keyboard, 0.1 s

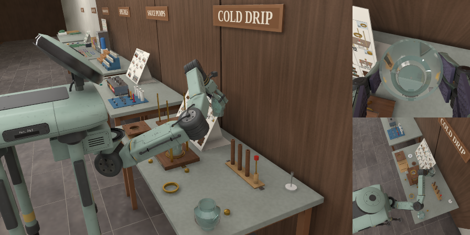R 182 497 1420, 50 79 36, 58 0 -81, 73. Base. Camera 854, -3 38 93, 100 7 0

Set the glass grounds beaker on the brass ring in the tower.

> x8 B -23 11 0.0
